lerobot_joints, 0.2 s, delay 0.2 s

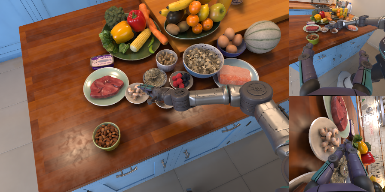R joints 54 64 110 85 11 30 -87, 490 -362 48, 89 -15 -42, 34 -37 86, 0, tips 0 11 96, 8 18 104, -8 16 104. L joints 154 0 -22 118 -104 90 128, 308 108 244, 13 -95 -30, -99 -15 5, 83, tips 0 50 96, 8 -49 97, -8 -49 97. Torso joints 417. Camera 299 4 721, 23 -44 -87, -92 -39 -4
{"right_j1.pos": 54.2, "right_j2.pos": 63.8, "right_j3.pos": 109.5, "right_j4.pos": 85.3, "right_j5.pos": 11.2, "right_j6.pos": 30.2, "right_j7.pos": -87.0, "right_grip.pos": 0, "right_thumb_x.pos": 0.0, "right_thumb_y.pos": 11.0, "right_thumb_z.pos": 96.2, "right_index_x.pos": 7.6, "right_index_y.pos": 17.7, "right_index_z.pos": 104.0, "right_middle_x.pos": -7.6, "right_middle_y.pos": 16.3, "right_middle_z.pos": 104.0, "left_j1.pos": 153.6, "left_j2.pos": -0.1, "left_j3.pos": -21.6, "left_j4.pos": 117.6, "left_j5.pos": -103.9, "left_j6.pos": 90.4, "left_j7.pos": 127.7, "left_grip.pos": 100, "left_thumb_x.pos": 0.0, "left_thumb_y.pos": 50.0, "left_thumb_z.pos": 96.0, "left_index_x.pos": 7.6, "left_index_y.pos": -49.4, "left_index_z.pos": 96.7, "left_middle_x.pos": -7.6, "left_middle_y.pos": -49.4, "left_middle_z.pos": 96.7, "t1.pos": 417.1}

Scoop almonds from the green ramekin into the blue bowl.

{"right_j1.pos": 44.8, "right_j2.pos": 58.7, "right_j3.pos": 118.2, "right_j4.pos": 83.9, "right_j5.pos": -16.1, "right_j6.pos": 35.9, "right_j7.pos": -71.0, "right_grip.pos": 0, "right_thumb_x.pos": 0.0, "right_thumb_y.pos": 41.7, "right_thumb_z.pos": 62.9, "right_index_x.pos": 7.6, "right_index_y.pos": -21.5, "right_index_z.pos": 88.1, "right_middle_x.pos": -7.6, "right_middle_y.pos": -22.1, "right_middle_z.pos": 88.0, "left_j1.pos": 153.6, "left_j2.pos": -0.1, "left_j3.pos": -21.7, "left_j4.pos": 117.7, "left_j5.pos": -103.9, "left_j6.pos": 90.4, "left_j7.pos": 127.7, "left_grip.pos": 100, "left_thumb_x.pos": 0.0, "left_thumb_y.pos": 50.0, "left_thumb_z.pos": 96.0, "left_index_x.pos": 7.6, "left_index_y.pos": -49.4, "left_index_z.pos": 96.7, "left_middle_x.pos": -7.6, "left_middle_y.pos": -49.4, "left_middle_z.pos": 96.7, "t1.pos": 417.1}
